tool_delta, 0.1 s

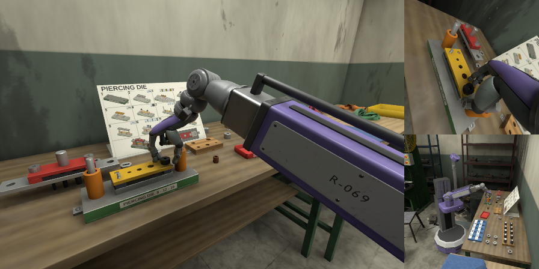R -103 236 479, 1 100 0, -95 1 32, 42, tips 15 19 122, 24 76 123, 6 76 123, -8 31 75, -18 30 66. Base. Camera 323, 0 33 95, 100 0 0

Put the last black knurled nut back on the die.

R499500484500500500501t500500500i500500500m500500500r499500503l500502504 B500500500
